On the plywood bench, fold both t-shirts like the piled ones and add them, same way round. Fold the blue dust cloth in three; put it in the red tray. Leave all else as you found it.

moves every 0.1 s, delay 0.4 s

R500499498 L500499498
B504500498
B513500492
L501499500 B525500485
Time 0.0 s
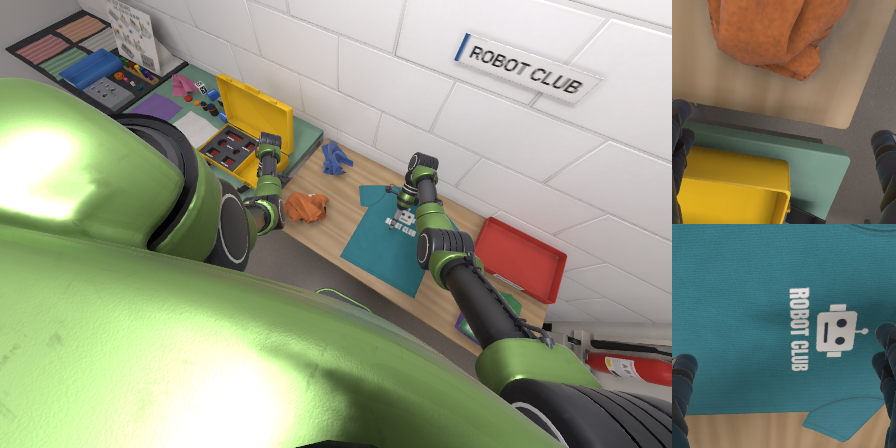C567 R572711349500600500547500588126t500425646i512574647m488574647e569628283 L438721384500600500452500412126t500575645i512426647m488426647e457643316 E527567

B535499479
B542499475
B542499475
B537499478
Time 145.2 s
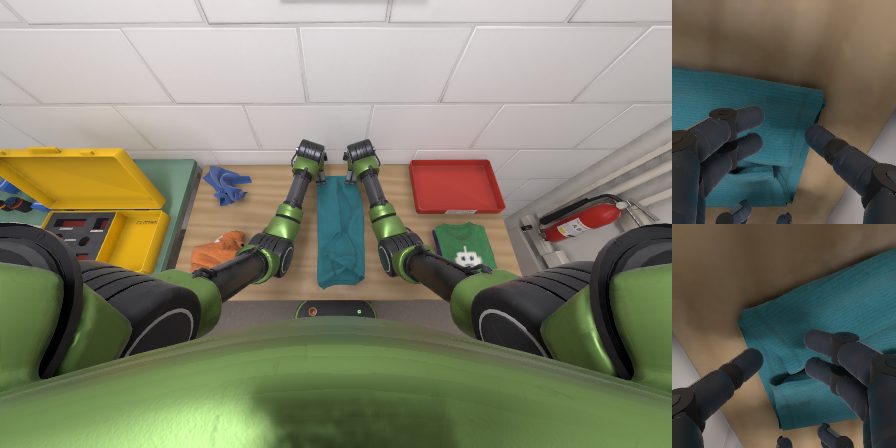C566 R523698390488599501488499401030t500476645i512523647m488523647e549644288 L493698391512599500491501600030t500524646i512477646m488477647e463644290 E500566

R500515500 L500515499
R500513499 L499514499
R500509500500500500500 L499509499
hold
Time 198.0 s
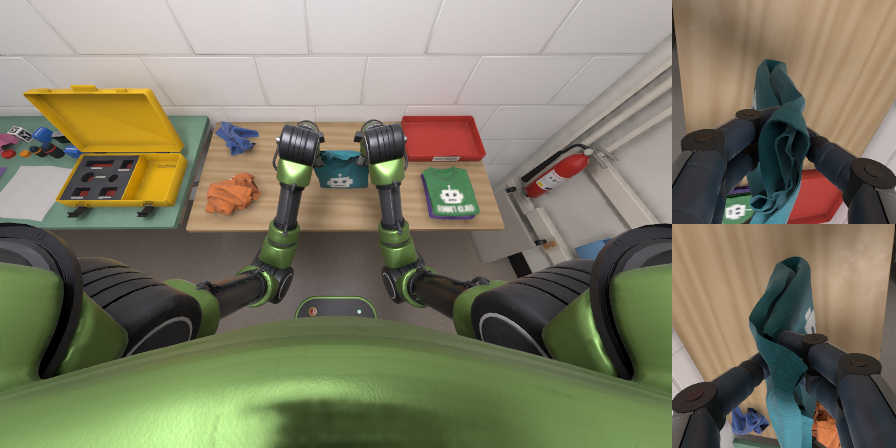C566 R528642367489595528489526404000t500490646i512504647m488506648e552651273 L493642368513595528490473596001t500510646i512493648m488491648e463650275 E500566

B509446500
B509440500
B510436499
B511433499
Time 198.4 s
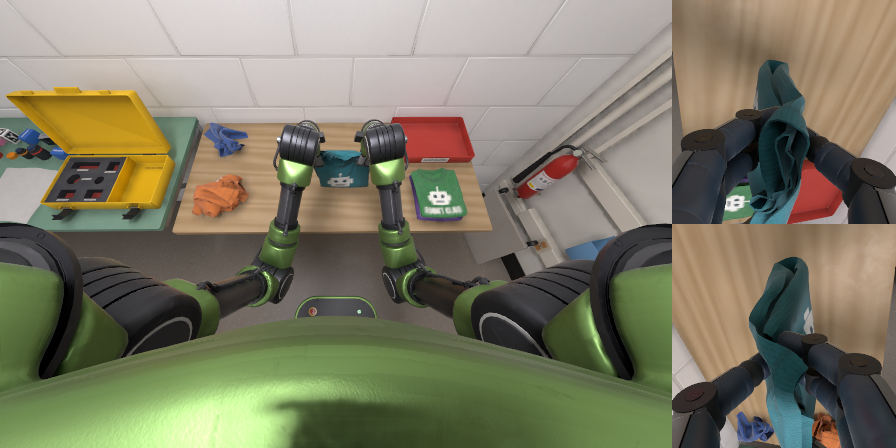C566 R528642368489595528489526404000t500490646i512504647m488506648e550651273 L493642368513595528490473596001t500510646i512493648m488491648e461650275 E500566

B511431499
B511429499
B511429499
B511430499
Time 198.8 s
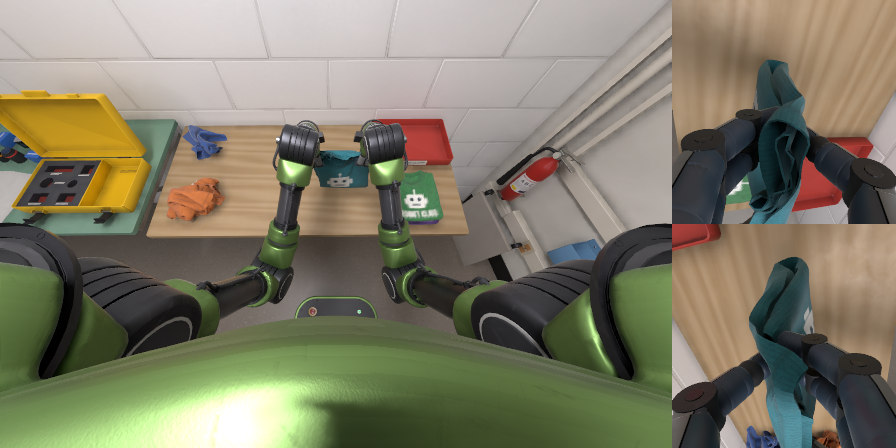C566 R528642367489595528489526404000t500490646i512504647m488506648e548651273 L493642368513595528490473596001t500510646i512493648m488491648e459650275 E500566

B511433499
B510436500
B509441500
B508446499
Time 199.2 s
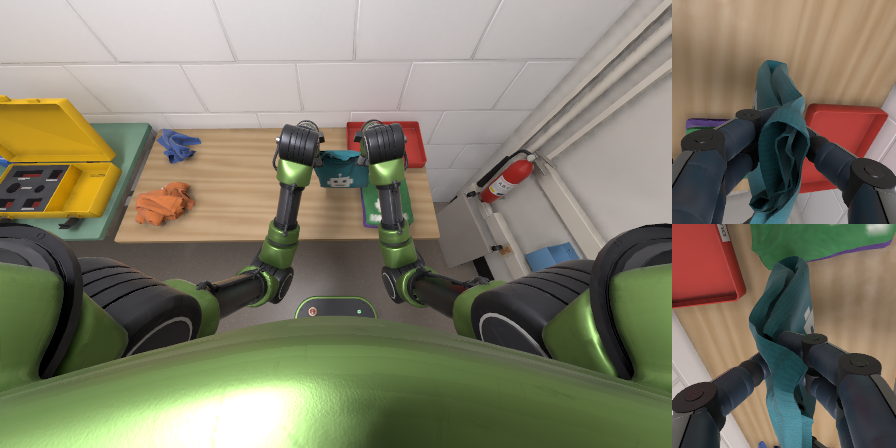C566 R528642367488595527489526404000t500490646i512504647m488506648e551651273 L493642368512595528490473596001t500510646i512493648m488491648e462650275 E500566

B508452499
B507459500
B505468500
B504476499
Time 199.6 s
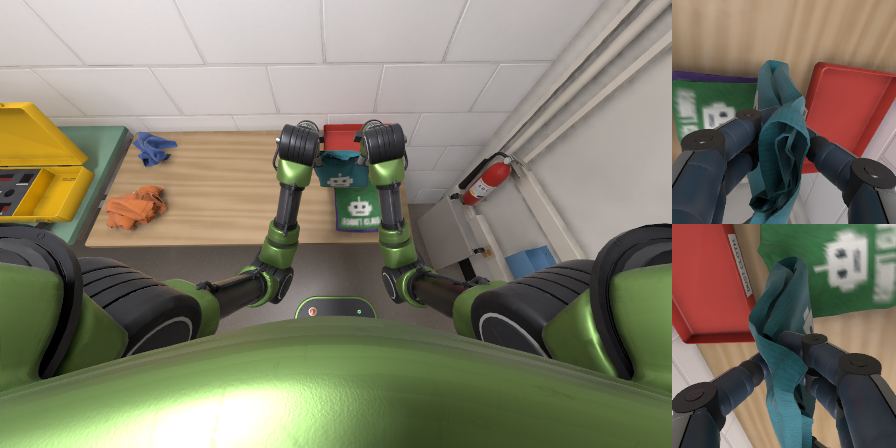C566 R527642367488595527489526404000t500490646i512504647m488506648e548651273 L493642368512595528490473596001t500510646i512493648m488491648e458650275 E500566

B503484499
hold
hold
hold
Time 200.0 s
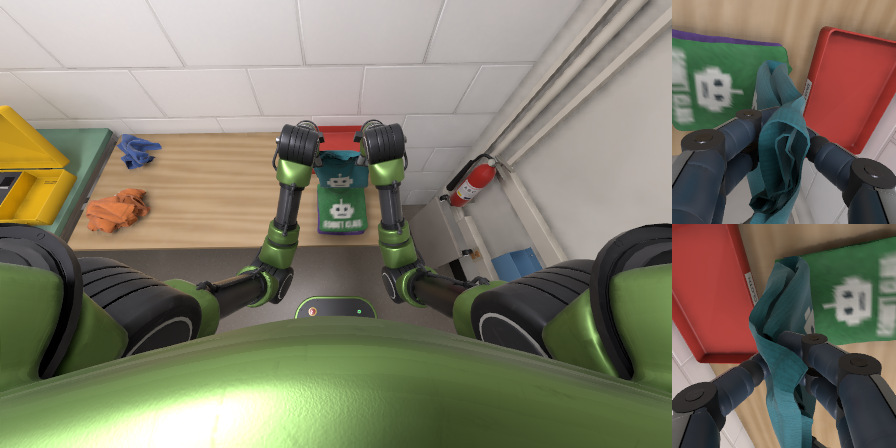C566 R527642367488595527489526404000t500490646i512504647m488506648e549651273 L492642368512595528490473596001t500510646i512493648m488491648e459650275 E500566

hold
hold
hold
hold
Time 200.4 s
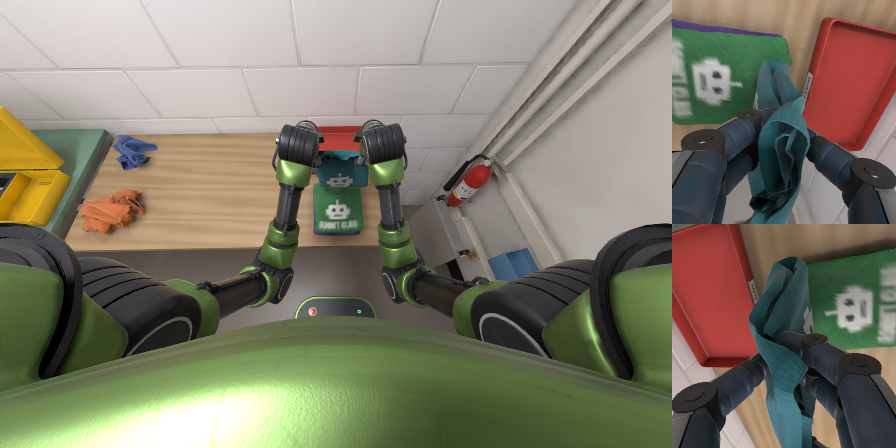C566 R528642367488595527489526404000t500490646i512504647m488506648e551651273 L493642368513595528490473596001t500510646i512493648m488491648e462650275 E500566

hold
hold
R498499492 L498499492
R498499485 L497499485
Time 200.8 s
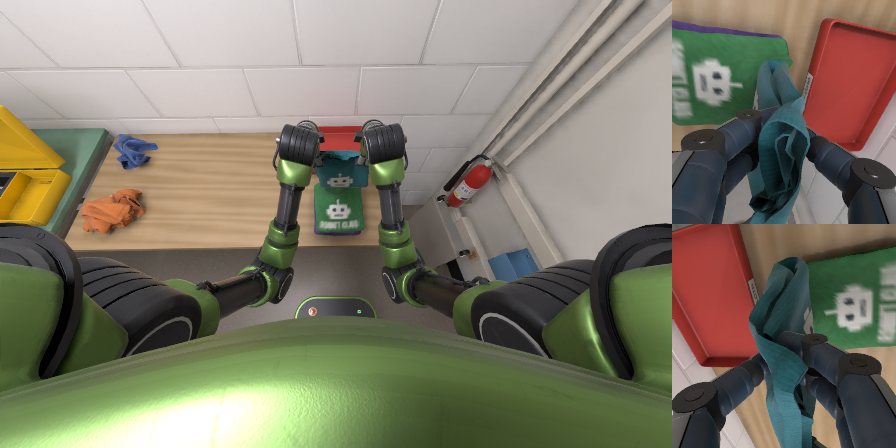C566 R528642367488595527489526404000t500490646i512504647m488506648e551651273 L493642368512595528490473596001t500510646i512493648m488491648e462650275 E500566

R497500476 L496499475
R496499469500499500500 L495500468499499500500
R495499465499499500500 L494499464
R495499464 L494500462
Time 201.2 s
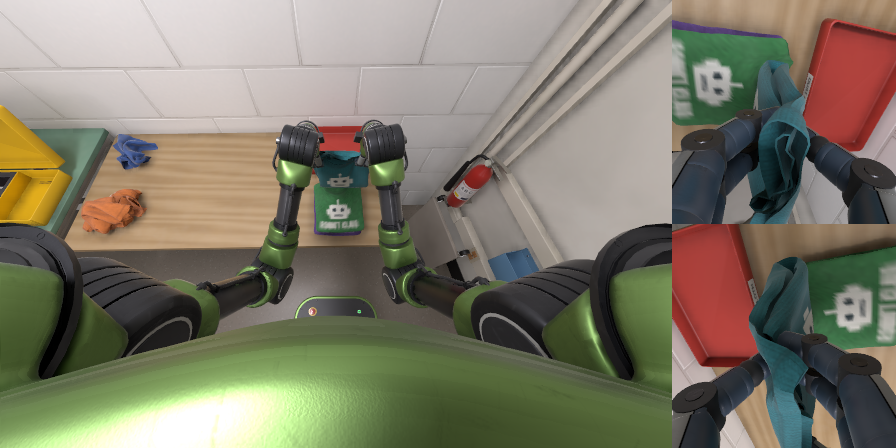C566 R528642366488595528489526404000t500490646i512504647m488506648e551651273 L493642367513595528490473596001t500510646i512493648m488491648e462650275 E500566

R495500464498499500500 L494500462498499500500
R496500464 L494500463
R496500463498499500500 L495500463497499500500
R497500463498499500500 L495500462497499500500
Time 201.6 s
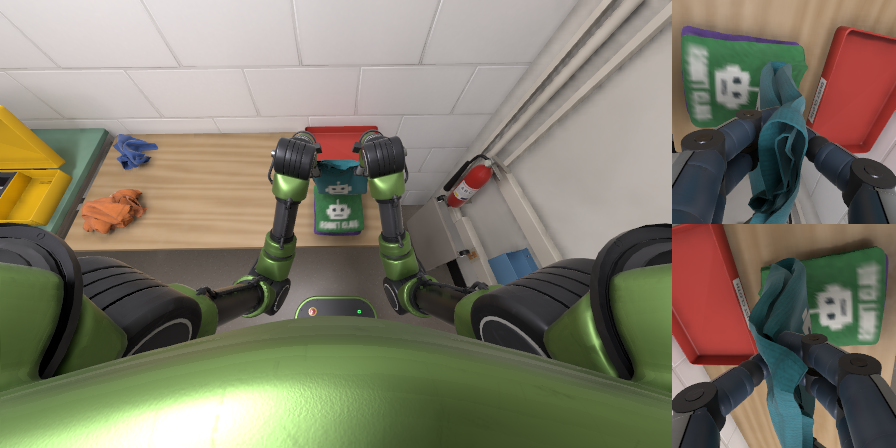C566 R526642357488595527490526404000t500490646i512504647m488506648e552653267 L491642357512595528490473596001t500510646i512493648m488491648e460653269 E500566

R496501463498498500500 L496501462497499500500
R497503464497498500500 L496503462496499500500
R497506465496498499500 L497506463496499500500
R498509467495499499500 L497510465494499500500
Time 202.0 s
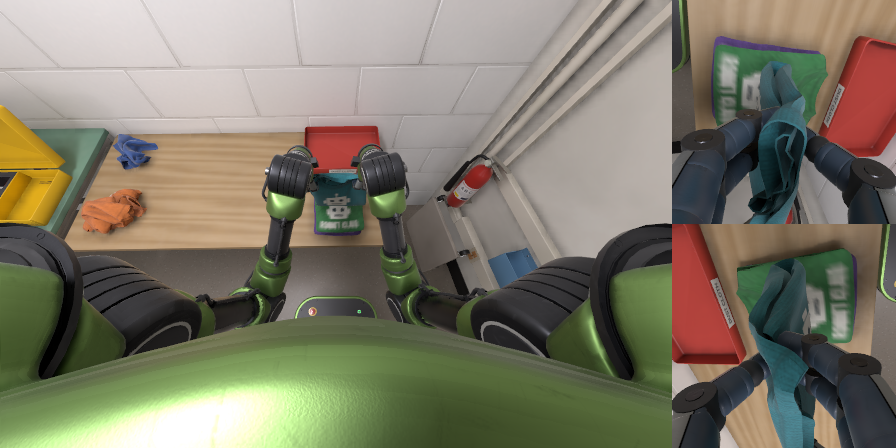C566 R524642346488596526490525404000t500490646i512504647m488506648e554654260 L489642345512596526489475596001t500510646i512493648m488491648e457654261 E500566

R498516473492499499500 L498516472492500499500
R499521482490499500500 L499521482490500499500
R500525498488499500500 L500525497489500499500
R501526512488499500500 L500526512488500500500
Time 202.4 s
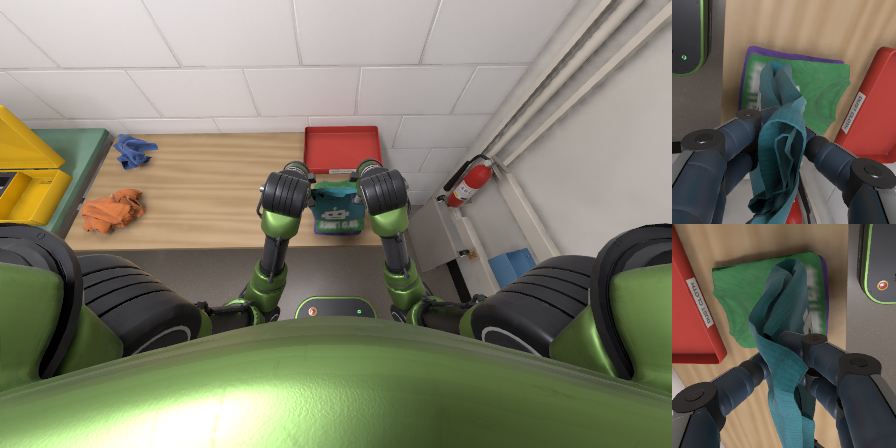C566 R523644333488597522493521402000t500490646i512504647m488506648e557655251 L487644332512597522487480597001t500510646i512493648m488491648e452656251 E500566

R501526523488499500500 L501526522488501500500
R502524528488499500500 L501524528488501500500
R502522530489499500500 L501522530488501500500
R502519531489499500500 L501520531489500500500
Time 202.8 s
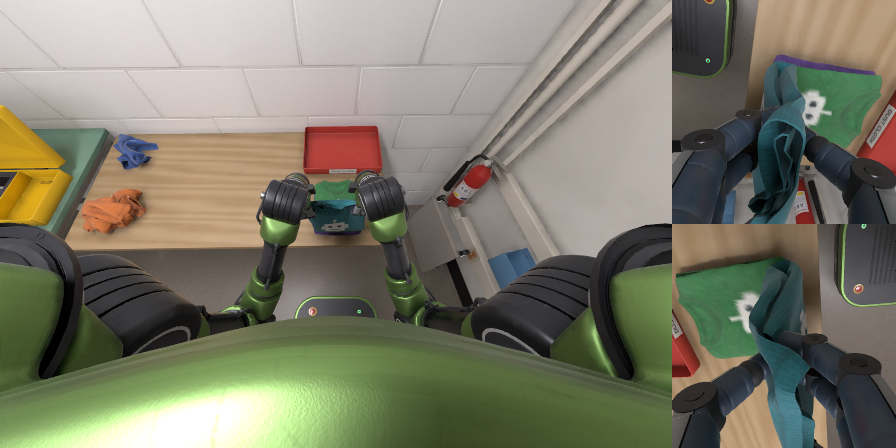C566 R523651330488599511494511401000t500490646i512504647m488506648e558656249 L487651328513599512487490599001t500510646i512493648m488491648e451656249 E500566

R501518532490499500500 L501518531490500500500
R501517533490500500500 L501517532490500500500
R501518533490500500500 L501517532490501500500
R502518532490500500500 L501518533490501500500
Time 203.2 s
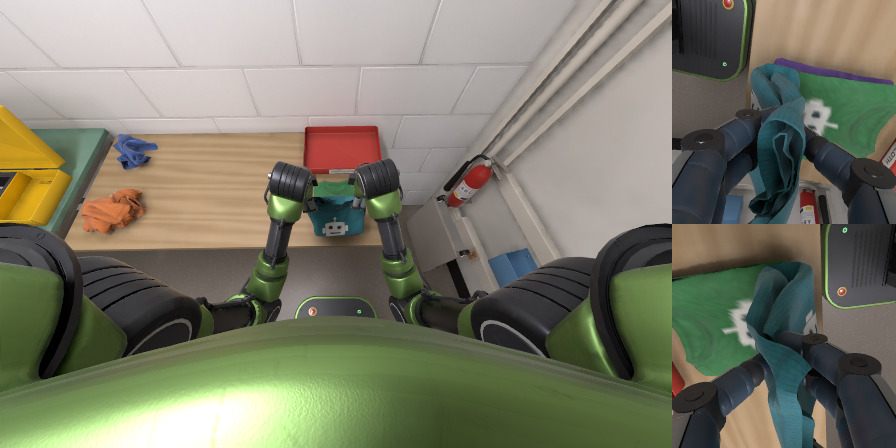C566 R523659338488599498495497400000t500490646i512504647m488506648e556655256 L487659337512599497488504599001t500510646i512493648m488491648e454655256 E500566

R502519531490499500500 L502520532490501499500
R502520530490499500500 L502521530490500499500
R502522529490499500500 L502522529490500499500
R502523529490499500500 L502523528490501500500
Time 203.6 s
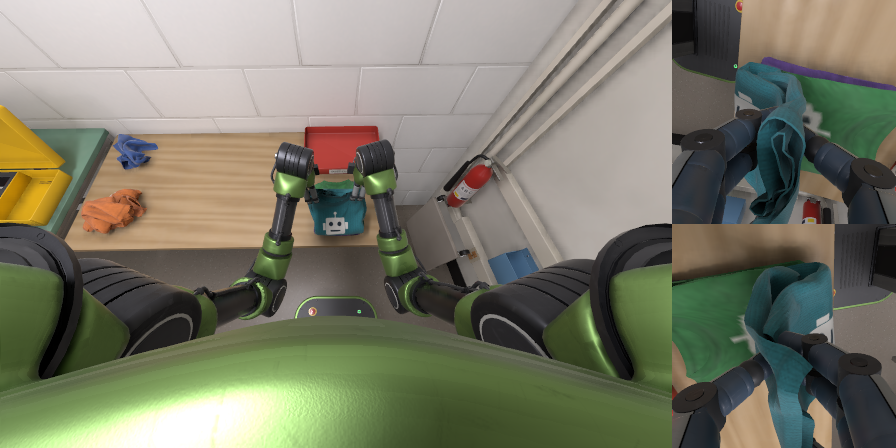C566 R524665349488598485495485401000t500490646i512504647m488506649e553653268 L488665347512598485489516598001t500510646i512493648m488491648e458653268 E500566

R502524528490500500500 L501524528489501500500
R502524527490500500500 L502524527489501500500
R502521522491500499500 L501521522491500500500
R501516516493500500500 L501516516494500500500
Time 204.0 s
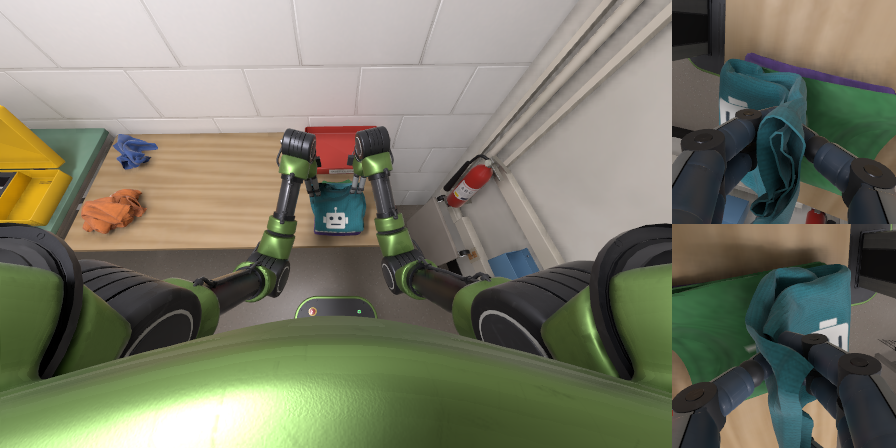C566 R525673360488595471497471404000t500490645i512504647m488506649e551648281 L489673358512595472490530595001t500510646i512493648m488491648e461648281 E500566

R500509508 L500509508
R500503503499500500500 L500503502499500500500t500481491
hold
hold
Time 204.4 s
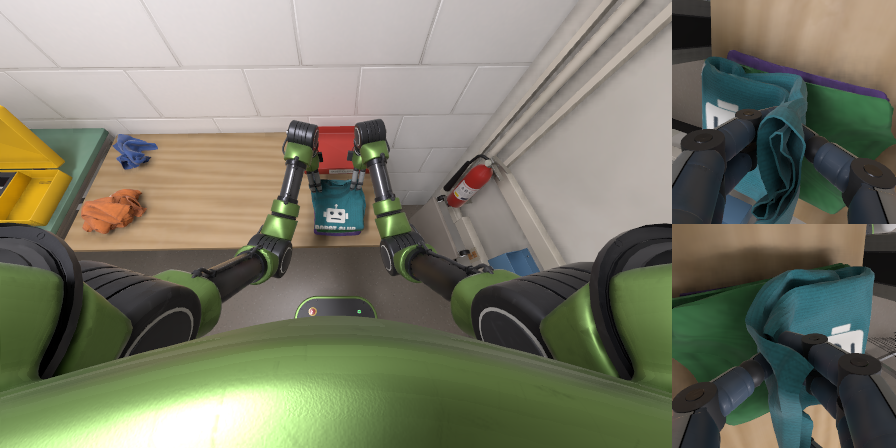C566 R525681367488591461497460408000t500491645i512504647m488506649e550643290 L490681366512591461490541591001t500510646i512492648m488491648e462644291 E500566

hold
hold
hold
hold
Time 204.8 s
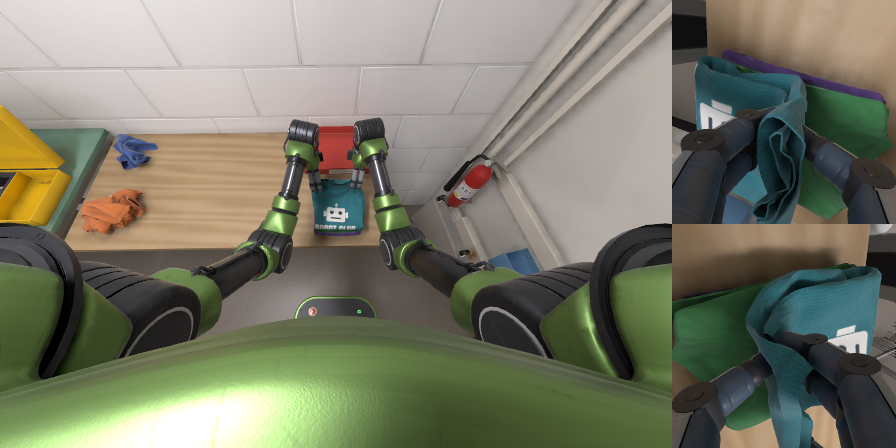C566 R525682368488591460497459409000t500491645i512504647m488506649e550642292 L490682367512591460490542590001t500509646i512492648m488491648e463643292 E500566

R501503502499500500500 L501503503498500499500
R502507506497500500500 L502508507497500499500
R502513512494499500500 L502513513494500499500
R503517516492499500500 L502518516493500500500
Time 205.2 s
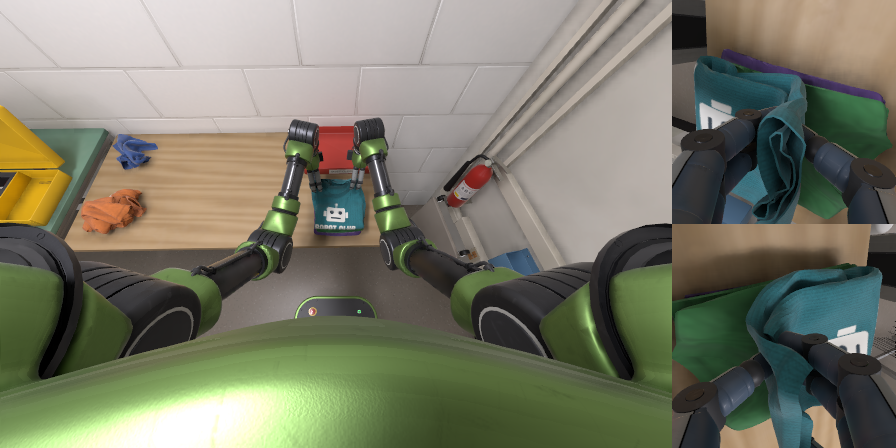C566 R525682368488591460497459409000t500491645i512504647m488506649e550642292 L490682367512591460490542590001t500509646i512492648m488491648e463643292 E500566

R503521518491499500500 L503520518492501500500
R503522518492500500500 L503522518492501500500
R502522517492500500500 L502522518491501500500
R502521516492500500500 L501521517492500500500
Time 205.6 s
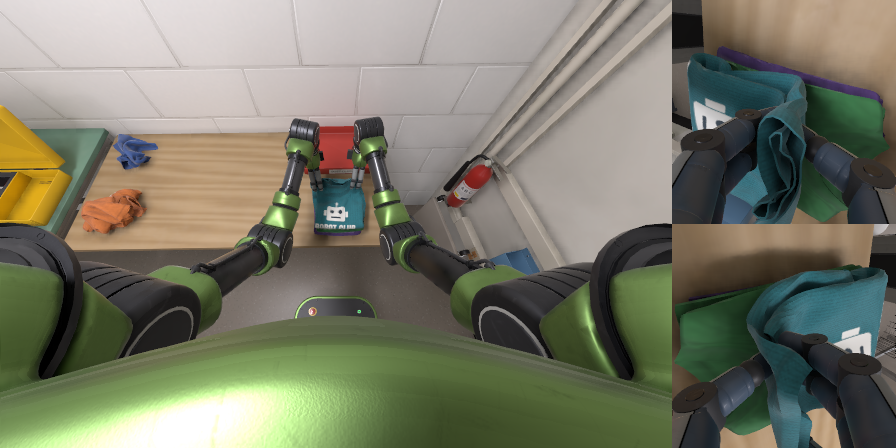C566 R526685372488588454498454411000t500491645i512504647m488506649e549639297 L490685371512588454491547588001t500509646i512492648m488491648e463640298 E500566

R501517514493499500500 L501517514493500499500
R501513511495499500500 L501513510495500499500
L500508505
R501504502
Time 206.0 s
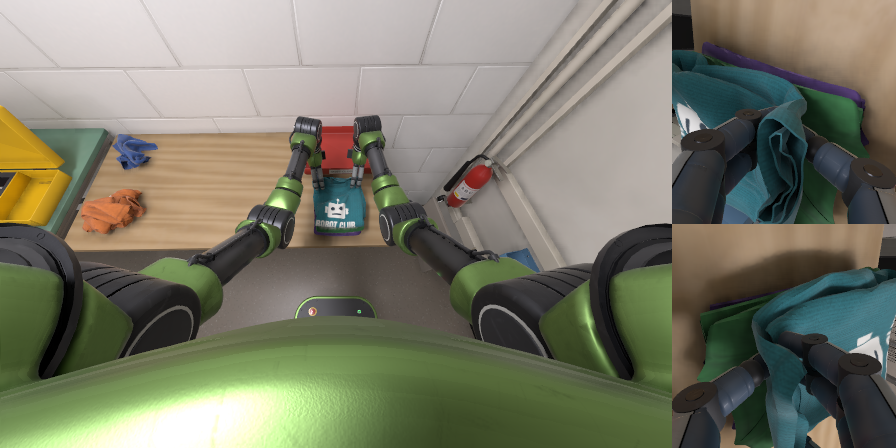C566 R527693377488583445498445417000t500490646i512504647m488506649e549630308 L491693377511583445492556583001t500509645i512492648m488491648e466631308 E500566

hold
hold
hold
hold
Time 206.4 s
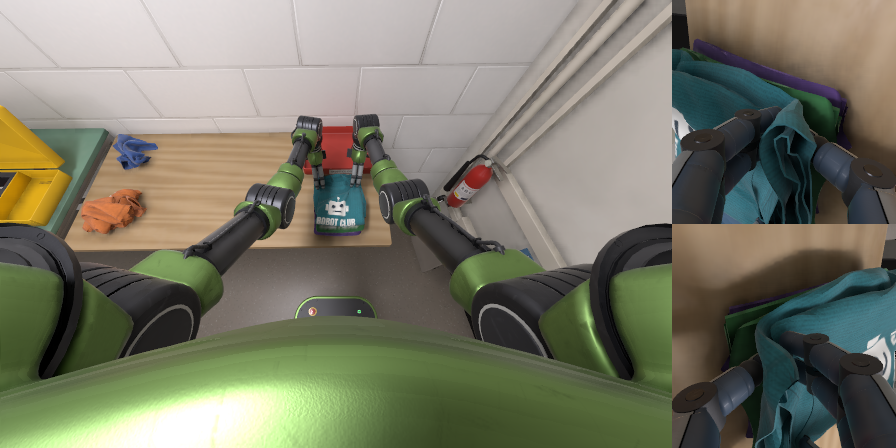C566 R527696380489580441499440420000t500490646i512505648m488507649e548622315 L492696379512580441492560580001t500509646i512492648m488490648e467624315 E500566

hold
R500499499500500500500 L500499499500500500500
hold
hold
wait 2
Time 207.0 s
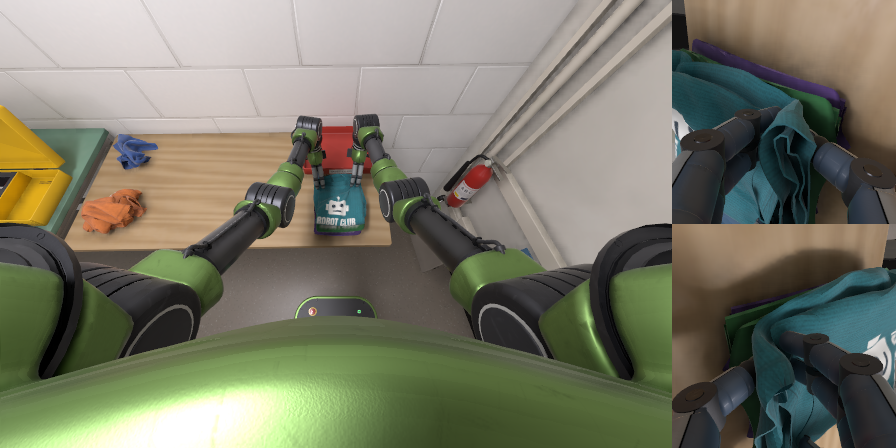C566 R527696381489580441499441420000t500490646i512505648m488507649e548621316 L492696380512580441492560580001t500509646i512492648m488490648e467624316 E500566

Rt500515493i500488494m500486493 Lt500485493i500513494m500513494
Rt500503497i500501497m500499496 Lt500498497i500501497m500502497
Rt500491500i500512499m500511498 Lt500509499i500490498m500492498
Rt500488500i500515499m500513498 Lt500512500i500488499m500490499
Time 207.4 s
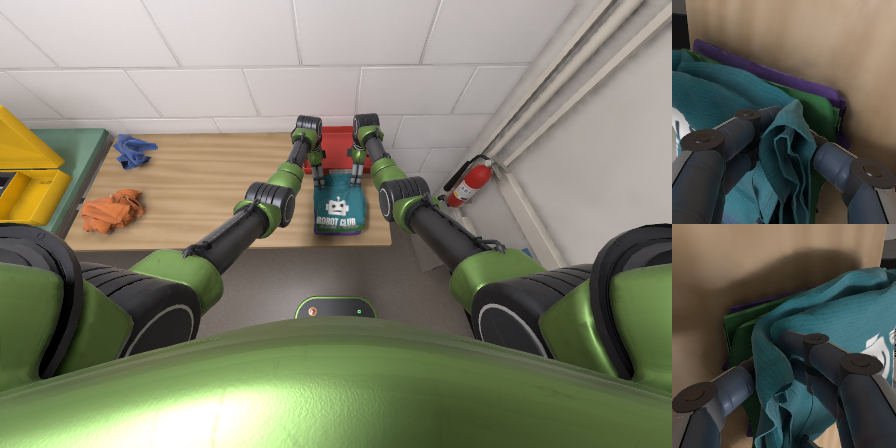C566 R527695381489580441499440420000t500490646i512505648m488507649e548621316 L491696380512580441492560580001t500509646i512492648m488490648e467623316 E500566

Rt500487500i500515500m500513499 Lt500513501i500487500m500489500
Rt500488501i500508500m500507500 L500500498t500513502i500493500m500493500
Rt500490501i500502500m500502500 Lt500511502i500498500m500498500
Lt500510502
Rt500502500i500497500m500497500 Lt500509502m500501500
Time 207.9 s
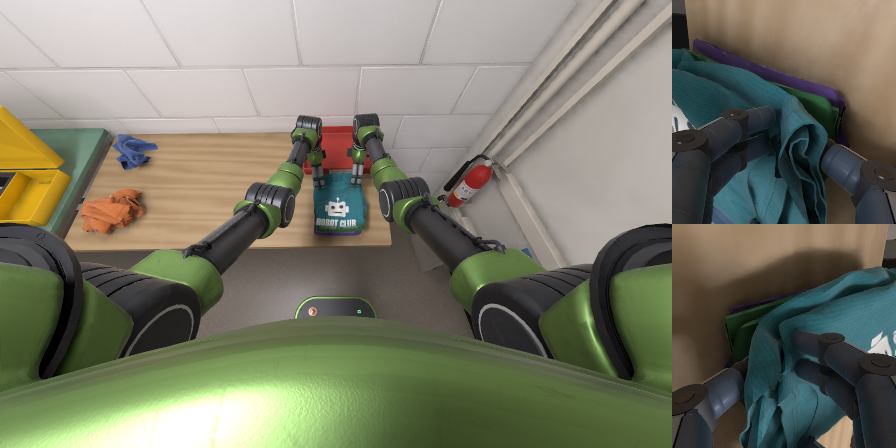C566 R527696381489580441499440420015t500484645i512516646m488517646e548621316 L491696379512580441492560580015t500515644i512483646m488483646e466624315 E500566

Rt500510498i500493498m500493498 Lt500509502
Rt500516495i500489496m500489496
Ri500490497 Lt500509503
Rt500505499i500496500m500496500
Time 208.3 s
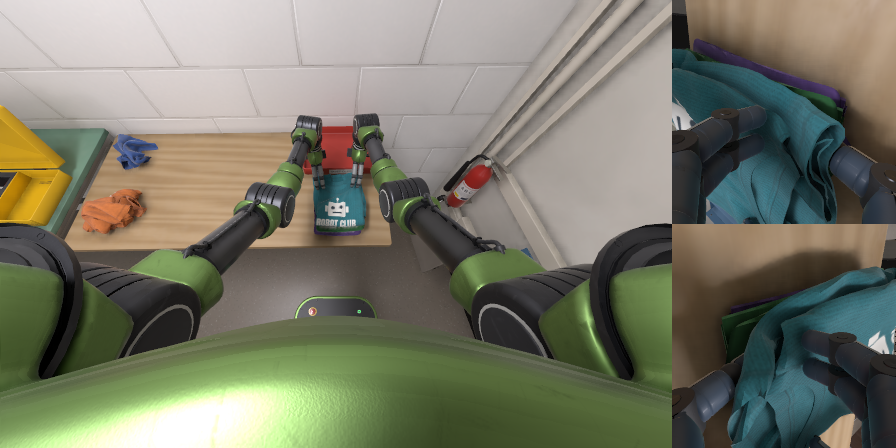C566 R527695381489580441499441420026t500478644i512521646m488521646e548621316 L491696380512580441492560580025t500520644i512479646m488479646e466624316 E500566

Rt500498502i500501501m500500501
Rt500496503i500502502m500501502 Lt500510503
hold
Rt500497502i500502501m500501501
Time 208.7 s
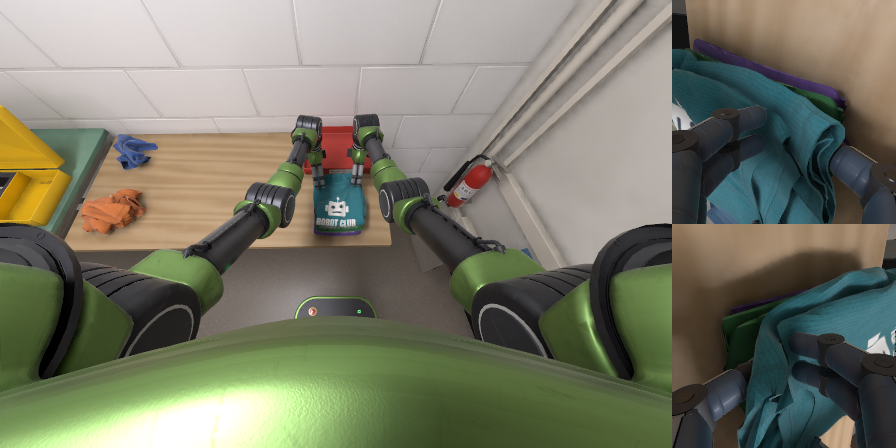C566 R527696381489580441499441420003t500491641i512511643m488512643e548621316 L491696380512580441492560580024t500521644i512479646m488479646e466624316 E500566

R501499498
Ri500501501
hold
hold
R501498501502501500500t500499500 L498501499502500501500
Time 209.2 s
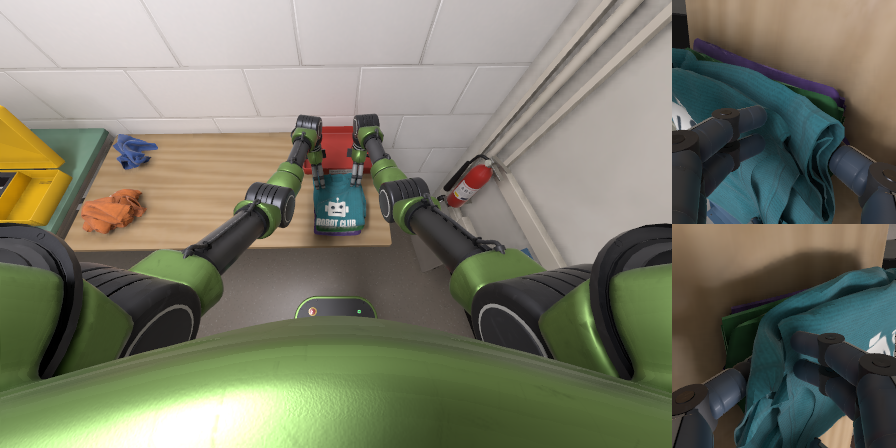C566 R527696381489580441499441420009t500487644i512513645m488514646e548621316 L491696380512580441492560580025t500521645i512479646m488479646e466624316 E500566

R502497505504501499500m500501501 L497499502503500501500
R502495509507501499500 L496497506506500501500t500510502
R502492514509501500500 L497495511508499501500
R501492516509501500500 L498495514509499501500t500509502
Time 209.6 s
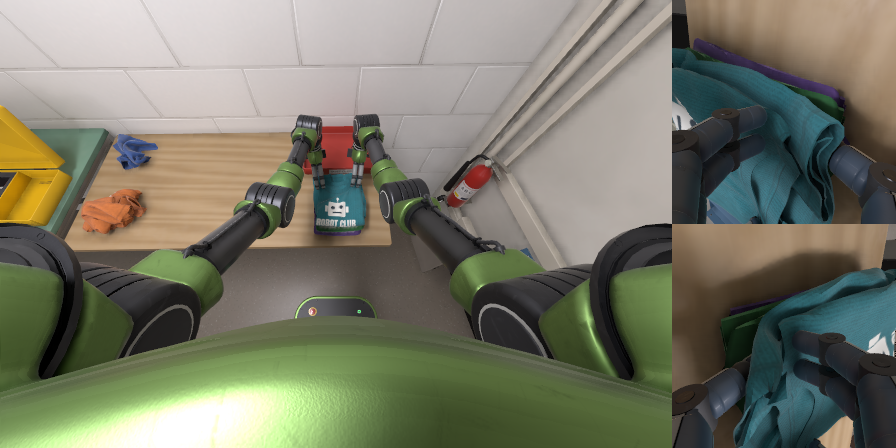C566 R527696380489580441499441420011t500486645i512514646m488514646e548622316 L491696380512580441492560580025t500521645i512479646m488479646e466624315 E500566

R501492517509501500500 L499494517509499501500
R500493517510500500500 L499493518510500500500t500504501
R499492518510500500500 L499492518510500500500t500497499
R499491517511500500500 L499491517511500500500t500492498
